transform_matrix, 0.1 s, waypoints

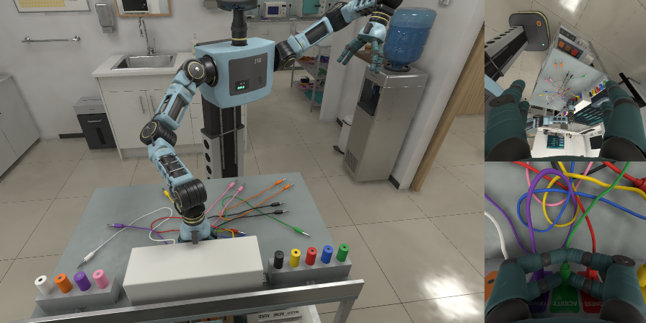R 497 -486 47, 3 -2 -100, 49 87 0, 0, tips 19 -5 109, 19 7 110, -19 11 107, -19 -12 108. L 450 229 466, -1 -41 -91, 100 -3 0, 112, tips 19 66 131, 19 -66 131, -19 -66 131, -19 66 131. Base. Camera 991 -684 734, -66 49 -57, 60 80 -1
right matrix: -0.873 0.487 0.033 0.497 0.486 0.873 -0.022 -0.486 -0.040 -0.003 -0.999 0.047; gripper: 0.000; thumb: 0.019 -0.005 0.109; index: 0.019 0.007 0.110; middle: -0.019 0.011 0.107; ring: -0.019 -0.012 0.108
left matrix: 0.027 1.000 -0.010 0.450 0.913 -0.029 -0.407 0.229 -0.407 0.002 -0.914 0.466; gripper: 0.112; thumb: 0.019 0.066 0.131; index: 0.019 -0.066 0.131; middle: -0.019 -0.066 0.131; ring: -0.019 0.066 0.131
base: 0.000 0.000 0.000

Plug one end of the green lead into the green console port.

right matrix: -0.880 0.475 0.029 0.501 0.474 0.880 -0.018 -0.487 -0.034 -0.002 -0.999 0.046; thumb: 0.019 -0.001 0.107; index: 0.019 0.002 0.106; middle: -0.019 0.008 0.106; ring: -0.019 -0.007 0.106
left matrix: 0.028 1.000 -0.014 0.451 0.914 -0.032 -0.405 0.228 -0.405 -0.001 -0.914 0.466
base: 0.000 0.000 -0.001
